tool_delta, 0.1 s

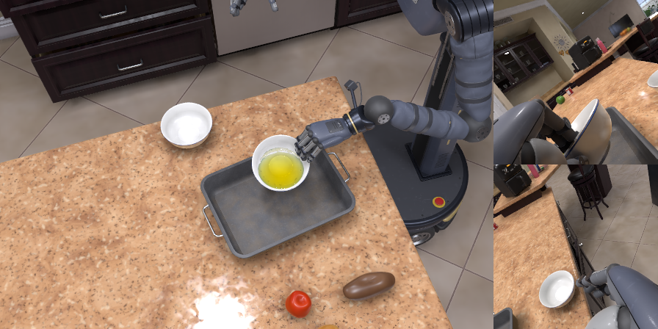R -56 1246 1261, -4 53 -84, -95 23 19, 96, tips 15 -12 123, 21 106 124, 4 106 125, -13 107 122, -28 104 102. L 61 1411 912, -55 83 -14, 77 56 30, 0, tips 16 -40 124, 20 -56 125, 5 -52 125, -12 -52 121, -27 -50 108. Camera 1551, -5 85 52, 100 6 0

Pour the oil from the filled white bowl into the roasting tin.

R500500499 L500499496496513491500t501472486i499515494m500507496r500505497l500500500
